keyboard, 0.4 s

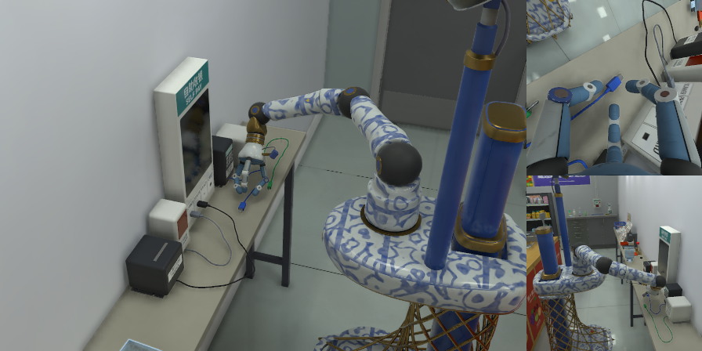R -47 1150 1565, -16 70 -70, -93 -34 -13, 39, tips 0 -28 147, 24 14 147, -24 14 146. Base. Camera 1977, 0 57 82, 100 0 0

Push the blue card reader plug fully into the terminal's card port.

> a7 f5 s15 e1 x9 thumb 0 5 0 index -5 -2 0 middle 4 -2 0
